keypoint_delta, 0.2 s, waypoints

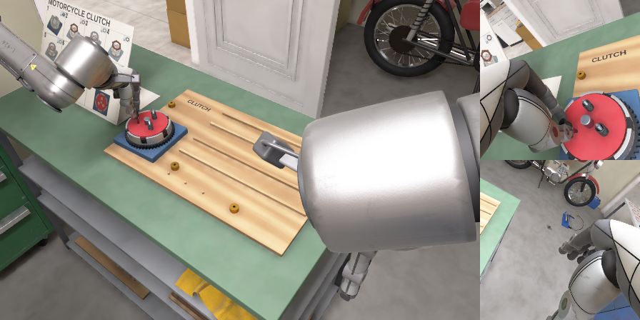R 144 355 219, 0 100 0, 76 0 65, 104, tips 9 -10 133, 25 112 135, 7 113 135, -11 113 131. L -267 558 734, 1 100 3, -6 3 -100, 0, tips 17 -39 134, 17 -63 135, 7 -49 68, -11 -46 60. Camera 659, -1 71 71, 100 2 0

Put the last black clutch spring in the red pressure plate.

R500500500 L500509500500499505499500496t501489496i502511496m500500500r500500500
